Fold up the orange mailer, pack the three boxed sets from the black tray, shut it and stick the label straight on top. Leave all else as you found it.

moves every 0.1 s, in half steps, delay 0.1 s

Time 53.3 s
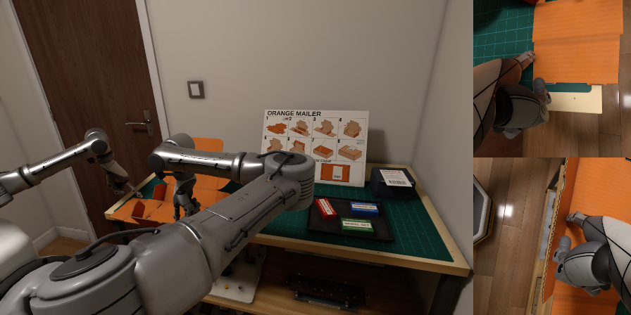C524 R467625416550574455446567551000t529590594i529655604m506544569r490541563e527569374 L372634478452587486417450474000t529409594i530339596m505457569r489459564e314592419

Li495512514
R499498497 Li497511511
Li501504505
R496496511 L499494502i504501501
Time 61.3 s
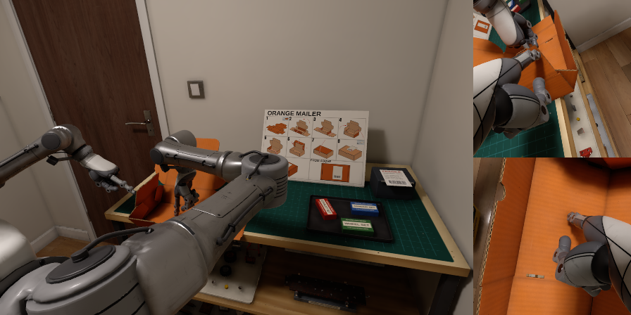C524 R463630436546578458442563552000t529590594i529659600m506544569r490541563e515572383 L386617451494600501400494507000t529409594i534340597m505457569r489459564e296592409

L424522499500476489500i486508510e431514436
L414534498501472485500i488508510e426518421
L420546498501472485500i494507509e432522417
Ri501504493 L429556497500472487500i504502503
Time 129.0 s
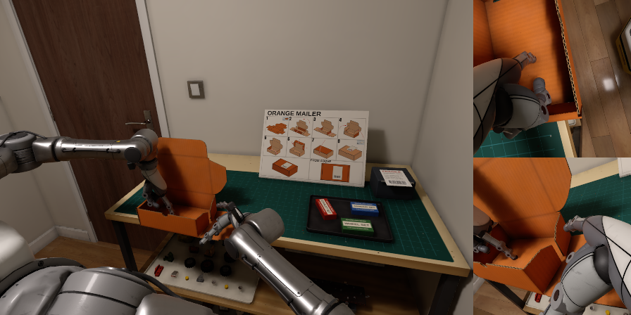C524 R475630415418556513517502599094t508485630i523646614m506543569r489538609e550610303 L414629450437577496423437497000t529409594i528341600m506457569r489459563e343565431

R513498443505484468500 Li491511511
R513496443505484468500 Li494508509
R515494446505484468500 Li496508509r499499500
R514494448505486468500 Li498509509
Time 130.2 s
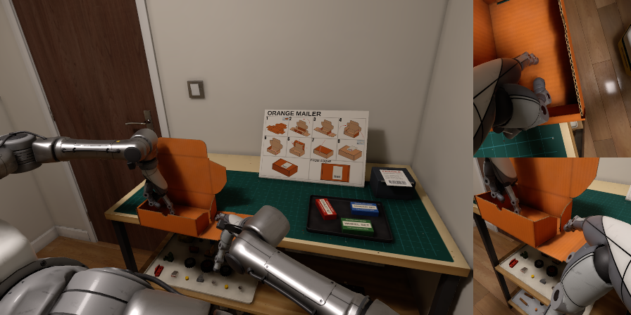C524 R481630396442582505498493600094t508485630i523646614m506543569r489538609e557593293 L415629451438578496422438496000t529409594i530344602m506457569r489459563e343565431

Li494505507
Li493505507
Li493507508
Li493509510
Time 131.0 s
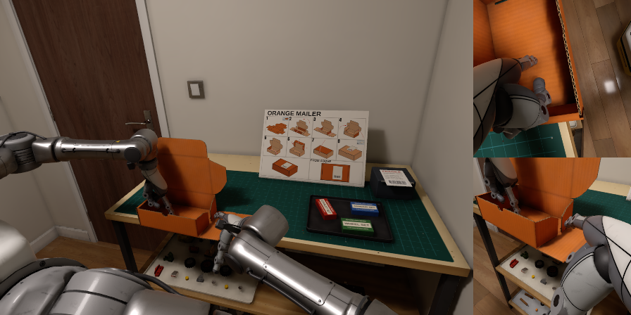C524 R480630396442582505498493600104t507478628i528654606m506543569r490531600e557593293 L415629451437578496422437497000t529409594i528342602m506457569r489459563e343565431

Rt504526506r501495489 Li497499498
Rt506542504r501498491 Li497500500
Rt507542500r500500493 Li498498496r501501500
Rt508544492r500501495 Li499495493
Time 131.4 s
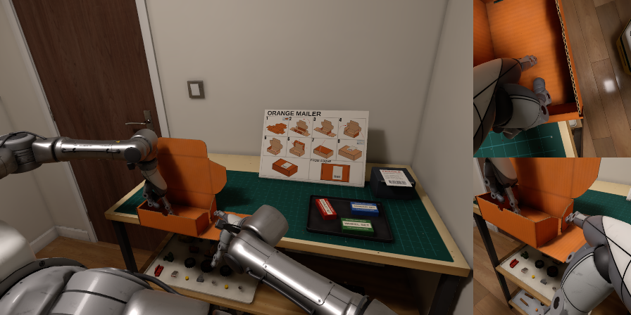C524 R480630396442582505498493600068t513515637i529655605m506543569r491526587e557593293 L414629451437577497423437497000t529409594i529342601m506457569r489459563e343565431

Rt508542485r500501495 Li500495493
Rt508539479r500502495
Rt508533476r500502495 Li501496493
Rt506526477r499502495 Li501498496r500500499
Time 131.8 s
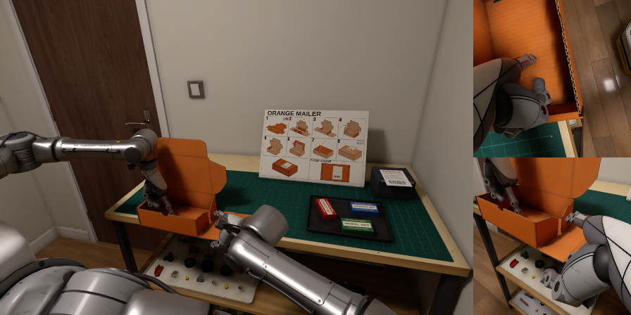C524 R480630396442582505498493600016t523567620i529655605m506544569r491528580e557593293 L414629451437577497423437496000t529409594i529340599m506457569r490459564e343565431

Rt505519479r499502495 Li501501500r499500498
R505506498501498496500t503511486r499502496 Li501506507
R522522484507492486500r500503496 Li500509511r499500498
R540536471511486474500r500503496 Li500506508
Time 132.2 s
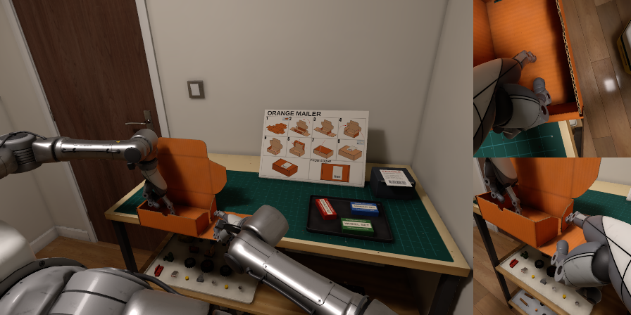C524 R482631396444583505497492600000t528588597i529655605m506544569r490530574e557592291 L414629451437578497423437496000t529409594i530341599m506457569r489459563e343565431

R548540466512484470500r500503496 Li498504507
R548540466514484471500r500503496 Li497504506r501500501
R549540468515484469500r500503496 Li496505507r501500502
R549538468513484469500r499503497 Li494509510r502500503
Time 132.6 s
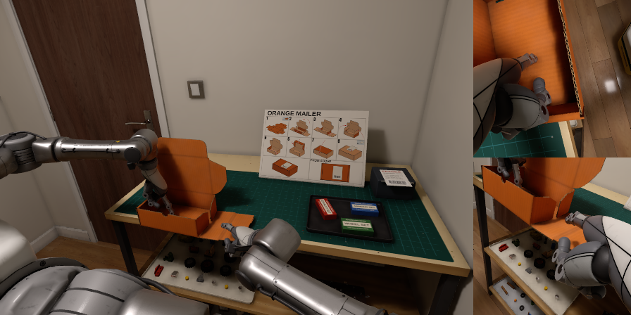C524 R493640389462592509483484597000t528589596i529655605m506544569r490534569e558585282 L415629451437578496422437496000t529409594i530342601m506457569r489459562e343565431

R547536470513484469500r499504497 Li495504504r501500502
R546536472513484469500r499504497 Li495500499r500500501
R546538476512484470500r500504497 Li496495493r499500499
R542542489511486474500 Li497495493
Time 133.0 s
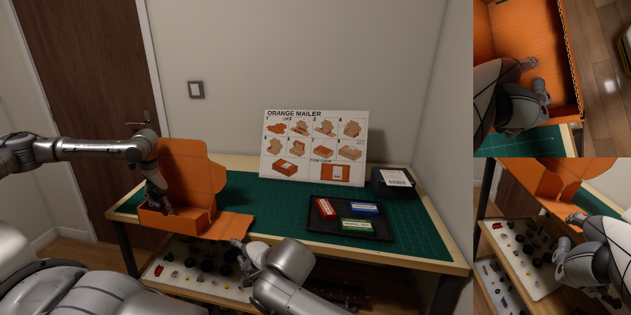C524 R504648383483597515467480592000t528589596i529655605m506544569r489539565e557580275 L415629451437578496422437496000t529409594i528343602m506457569r490459564e343565431

R525550519508492484500 Li498495493
R507548547 Li499496493r500500499
R493528563 Lr500501498
R486500559 Li500499498
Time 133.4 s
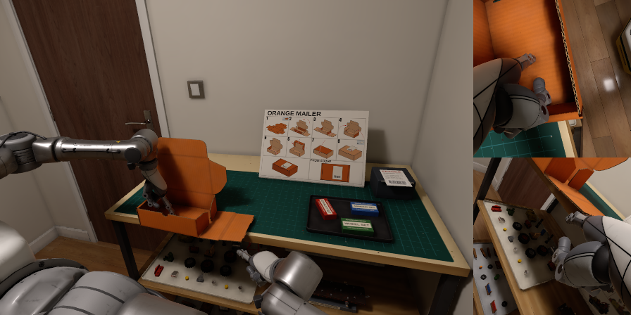C524 R509658388491598519460479589000t528589596i529655605m506544569r490541564e556590281 L414629451436577497423436496000t529409594i528340598m506457569r489459564e343565431

R491472533499498497500 Li501505506r501501497
R498450512497492497500 Li501510512
R503434510494486498500 Li501511513
R502424513491480497500 Li500510512r500500501
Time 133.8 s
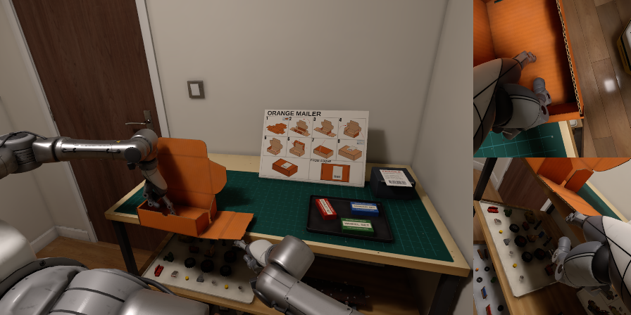C524 R508652395492598517457481588000t528589596i529655605m506544569r490541564e559582288 L415629451437578497422437496000t529409594i530341599m506457569r490460561e343565432

R495410521489476494500i499501499 Lr500500502
R483402530488472492500i499501498 Li498510511
R468402538486468491500i499502497 Li497510511r499499501
R455410544486466491500 Li496510511
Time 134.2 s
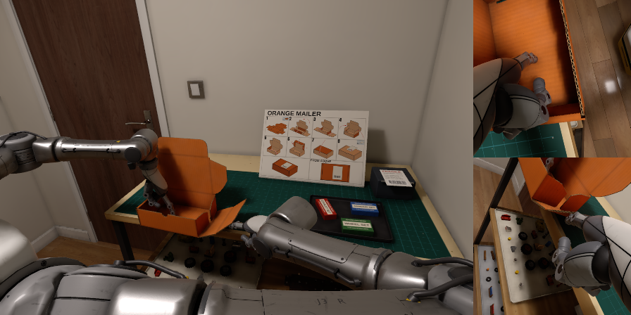C524 R507634399495600508440490580000t528589596i528654606m506544569r490541563e561565301 L415629451438578496422437496000t529409594i531342600m506457569r490460563e343565431

R440424551486466491500i501504495 Li495510511
R430438556489466490500i503503496 Li494509511
R422456560489468488500i504501499
R428472555491472488500i504498503 Li494510511
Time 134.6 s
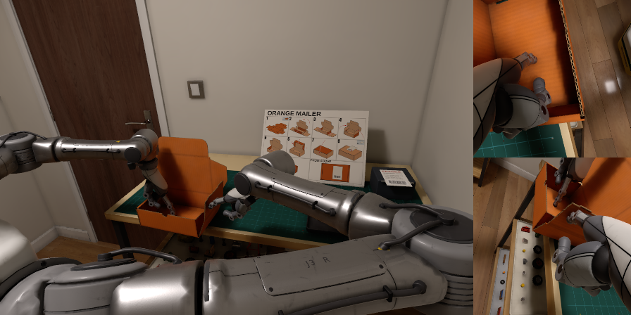C524 R495619410502600499422502563000t528589596i529656602m506544569r490541563e558566325 L415629451438578496422437496000t529409594i529342601m506457569r489459563e343565431

R457486534494484494500i503495507 Li495512513
R486494510498494499500i501495506
Ri499497503 Li495513513
Ri497501499 Li495513513
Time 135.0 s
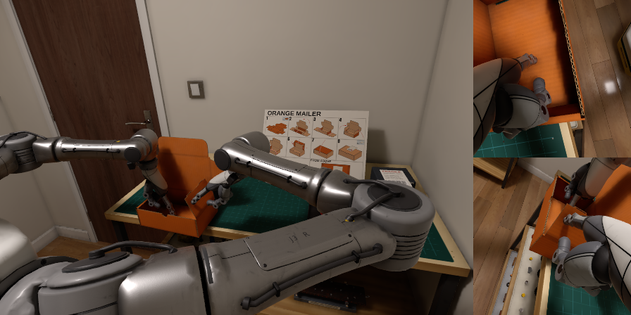C524 R488616415505600496416507554000t528589596i531651609m506544569r490541563e555567333 L415629451438578496422438496000t529409594i529342601m506457569r489459563e343565431

Ri495506493 Li497513513
Ri494509489 Li498513513
R495500502i495507491
Ri499506491 Li499513513
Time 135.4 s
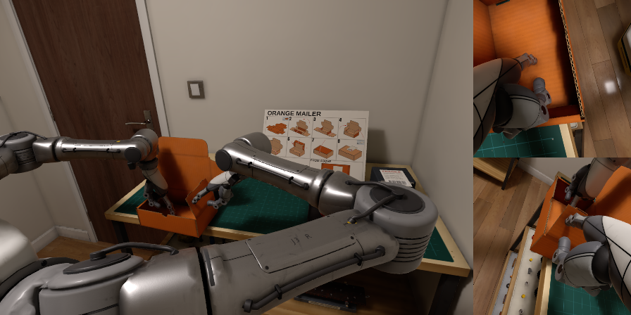C524 R488617415505600496416507554000t528589596i525656604m506544569r490541563e555567333 L415629451438578496422438496000t529409594i529343602m506457569r489459563e343565431

Ri504503495
Ri508501498
Rt491464530i501448533m500503538r499501537
Rt485432538i496406533m501537565r498543567
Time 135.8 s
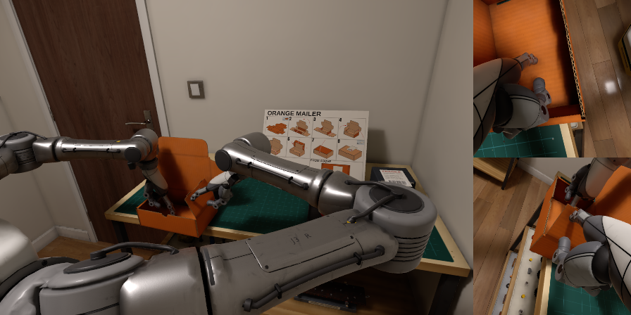C524 R488617416505600496416506554000t528589596i528658600m506544569r490541564e555567333 L415629451438578496422438496000t529409594i530343602m506457569r489459563e342565431

Ri494411523m501542559r498550562 Li497512513
Rt491454513i497450500m501544531r500552531 Li496512513
Rt495471502i500496500m501528506r501526504
Rt497479500i501528504m500518502r501515500 Li495513513
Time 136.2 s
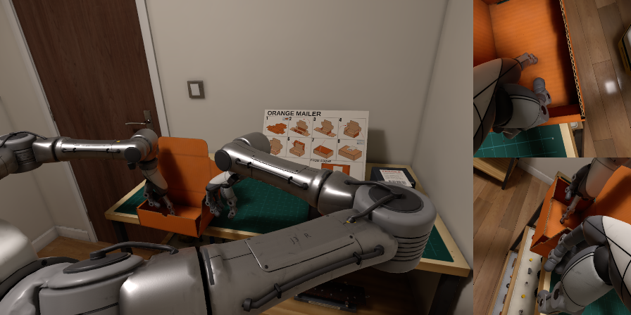C524 R487617415505600496416507554037t514521634i523564631m506584633r488588631e555567333 L415629451438578496422438496000t529409594i530342601m506457569r489459563e342565431

Rt497481500i501531505m500525501r500513500
Rt498485499i501531502m500522500r500511500 Li495513513
Rt499492500i501522499m500524498r500509500
Rt499493500i500513499m500517497r500510500
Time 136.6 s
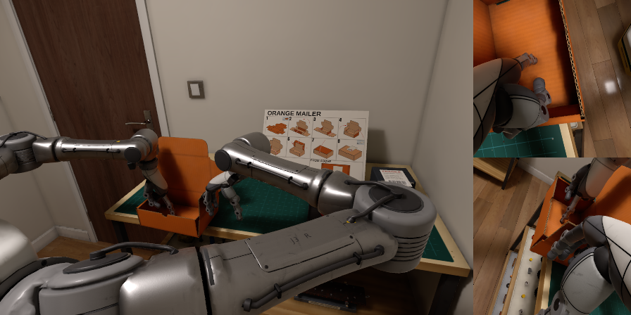C524 R487617415505600496416507554093t510498634i525601637m507612635r489604631e555567333 L415629451438578496422438496000t529409594i529343602m506457569r489459563e343565431

Rt499493499
Ri500503499m499504499 Li496513513
Rt500501500i500501500m500497501r500499500 Li497513513
R500500506504498506500t501506501i500498500m500487502r500495500
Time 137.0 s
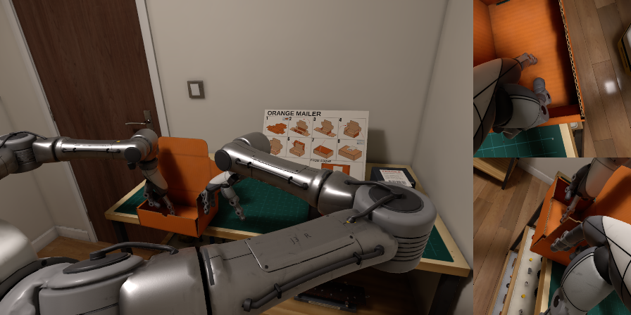C524 R487617415505600496416507554104t509490633i525610636m506624633r488613631e555567333 L415629451438578496422438496000t529409594i529343602m506457569r489459563e343565431

R502502513511496517500t502510501i500495500m500482502r500491500 Li497512513
R505504517515494524500t502510500i500491500m500482501r500490500
R507506517514492526500t502510500i500490500m500488501r500489500 Li498512512
R506506519514492526500t501504500i500491500m500490500r500495500 Li498513513
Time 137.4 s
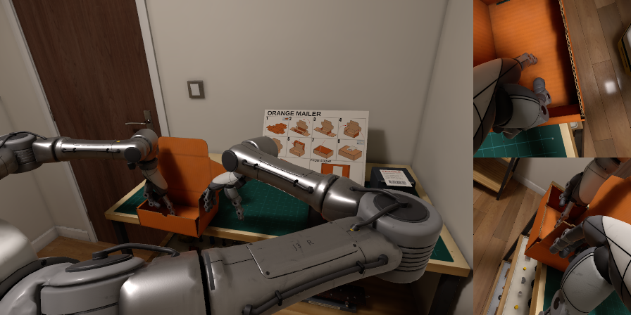C524 R488617418493600504414492551086t511501634i525602636m506604635r489603631e556571329 L415629451438578496422438496000t529409594i529342601m506457569r489459563e343565431

R504506520514494526500t501503500i500497500m500495500r500495500
R502506520514494526500t500502500i500497500m500496500r500497500 Li498512513
R502506520514494526500t500506500i500499500m500499500 Li497512512
R502506520514492526500t501521499i500490500m500495500
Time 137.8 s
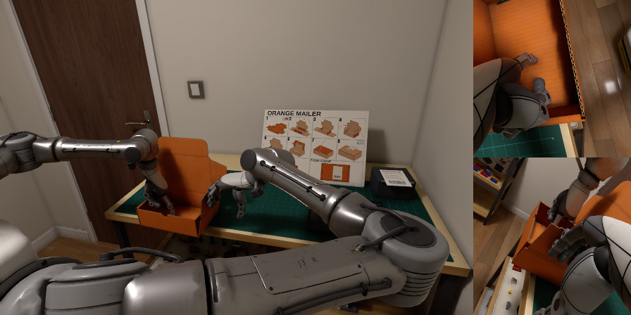C524 R488618423473595513416470545074t511506634i524596636m506596636r489596631e556579326 L415629451438578496422438496000t529409594i530343601m506457569r489459563e342565431

R499504521513492524500t502535495i499482499m500491499e490546505 Li496512513
R481502523511494523500t499496500i500500499m500499500r500499500e487542514 Li496511512
R455498525510498520500i501507500m500503500 Li496510511
R443498525m500507500 Li496511512
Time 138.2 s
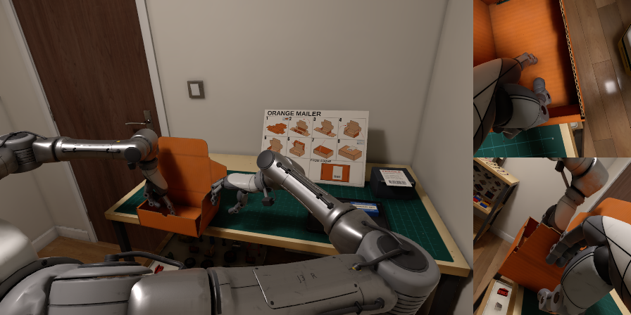C524 R486619428456587520421451537049t514523634i524587635m506590635r489595631e554588329 L415629451438578496422438496000t529409594i529343601m506457569r489459563e342565431

R442502522499500497500m500505500
R447506520494500487500m500504500 Li496512513
R452514517492500480500i500502499m500501500 Li496513513
R459516515490500475500i500504499m500499500 Li496513513
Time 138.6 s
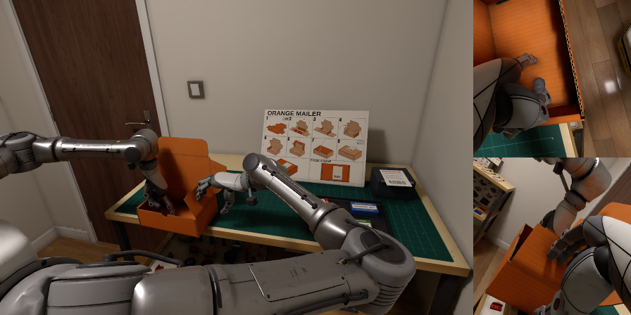C524 R475619432458589519420454538070t512508634i525591636m506596635r489595631e551587337 L415629451438578496422438496000t529409594i529343601m506457569r489459563e343565431

R469516510488500473500i500506499m500498500e487458549
R479514505487500470500i500505500 Li497513513
R488512504486502468500i500502500
R493506502490502475500i500499501
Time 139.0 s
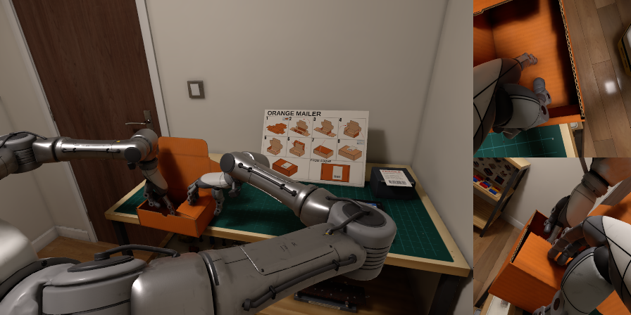C524 R470623434477597511412474541072t511507634i525596635m506594635r489595631e548578346 L415629451438578496422438496000t529409594i529343601m506457569r489459563e343565431

Li498513513
hold
Ri500499500
Rt500499500i500501500r500499500 Li497512512
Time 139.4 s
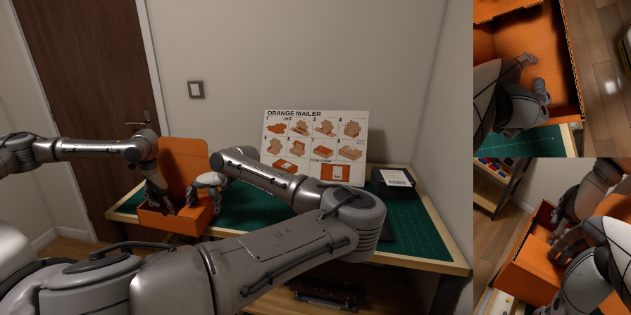C524 R470623434484598508411482542072t511507634i525595636m506595635r489595631e548577348 L415629451438578496422438496000t529409594i529343602m506457569r489459563e343565431

R497504503504498512500t500503500i500498500m500496501r500496500
R496510505513494530500i500496500m500495501r500495500 Li497511512
R496514505517494542500i500497500m500495501r500495500 Li497510511
R498516506518494545500t501503500i500496500m500495500r500495500 Li497509510
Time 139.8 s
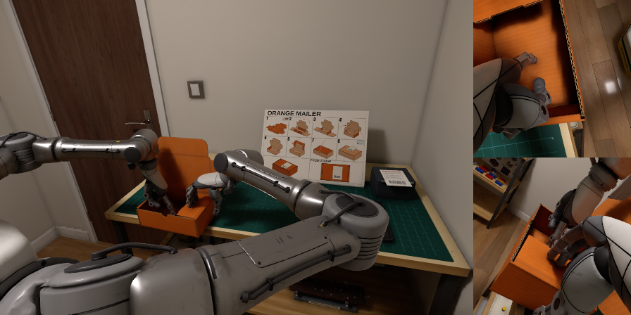C524 R469624435470595513413468538066t512510634i525592636m506591636r489591631e548585343 L415629451438578496422438496000t529409594i529342601m506457569r489459563e342565431

R495516507518494545500t501503500i500496500m500495500r500495500 Li497509511
R493516508518494545500m500494500r500495500
R495512507512496532500t501504500i500496500m500499500r500495500 Li497510512
Rt501504500i500495500m500501500r500495500 Li497512513
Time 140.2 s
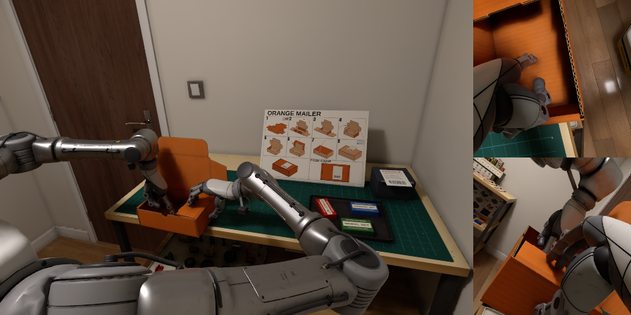C524 R467626436442578523427438528058t512513634i525588636m506585636r489585631e544604339 L415629451438578496422437496000t529409594i529342601m506457569r489459563e342565431

R493504502495500490500t501504500i500495500r500495500 Li497510511
R489508502489500471500t501504500i500495500r500495500e513436530 Li497508510
R488510504486500461500t501504500i500500499r500495500e513422536 Li497508509
R492510504486500461500t501504500i500501500r500501500
